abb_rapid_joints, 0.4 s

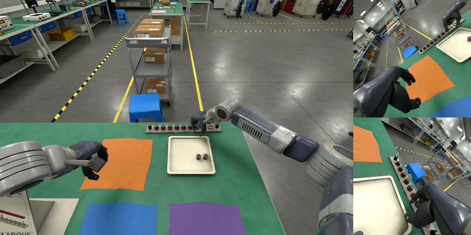R joints 34 71 -86 73 69 -51 3, 611 -100 57, 0 0 -100, 80 60 0, 16, tips 14 26 124, 15 69 126, 6 43 74, -10 40 66, -21 39 59. L joints 86 96 -86 140 65 -67 61, 357 241 173, 0 0 -100, -100 0 0, 42, tips 15 -18 125, 23 -75 125, 6 -75 125, -10 -40 66, -21 -39 60. Torso joints 523. Base. Head 0 43. Camera 116 1 610, 73 0 -68, 0 -100 0
T_ROB_R: MoveAbsJ [33.7,71.5,-86.1,73.4,68.9,-51.2,3.1], vmax, fine, tool0;
T_ROB_R: g_MoveTo 15.6;
T_ROB_R: Set_thumb [14.5,25.5,124.4];
T_ROB_R: Set_index [14.7,68.8,125.9];
T_ROB_R: Set_middle [6.3,43.4,74.1];
T_ROB_R: Set_ring [-10.1,40.0,66.2];
T_ROB_R: Set_little [-21.3,38.9,59.4];
T_ROB_L: MoveAbsJ [86.1,96.0,-86.2,140.0,64.6,-67.4,61.4], vmax, fine, tool0;
T_ROB_L: g_MoveTo 41.7;
T_ROB_L: Set_thumb [15.4,-18.3,124.6];
T_ROB_L: Set_index [23.5,-75.0,125.4];
T_ROB_L: Set_middle [6.3,-75.1,125.3];
T_ROB_L: Set_ring [-9.8,-40.0,65.9];
T_ROB_L: Set_little [-21.4,-38.8,59.8];
Set_torso [523.4];
Set_base [0.0,0.0,0.0];
Set_head [0.0,42.9];

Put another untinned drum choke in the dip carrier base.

T_ROB_R: MoveAbsJ [41.4,68.9,-90.3,90.3,59.4,-53.8,16.7], vmax, fine, tool0;
T_ROB_R: g_MoveTo 14.8;
T_ROB_R: Set_thumb [14.6,25.4,124.4];
T_ROB_R: Set_index [14.5,68.3,125.8];
T_ROB_R: Set_middle [6.1,43.6,74.4];
T_ROB_R: Set_ring [-10.2,40.1,65.7];
T_ROB_R: Set_little [-20.9,38.9,59.4];
T_ROB_L: MoveAbsJ [86.1,96.0,-86.4,140.0,64.5,-67.4,61.5], vmax, fine, tool0;
T_ROB_L: g_MoveTo 41.6;
T_ROB_L: Set_thumb [15.3,-18.4,124.6];
T_ROB_L: Set_index [23.5,-74.9,125.4];
T_ROB_L: Set_middle [6.3,-74.7,125.3];
T_ROB_L: Set_ring [-9.9,-39.9,65.8];
T_ROB_L: Set_little [-21.2,-38.8,59.8];
Set_head [0.1,43.0];
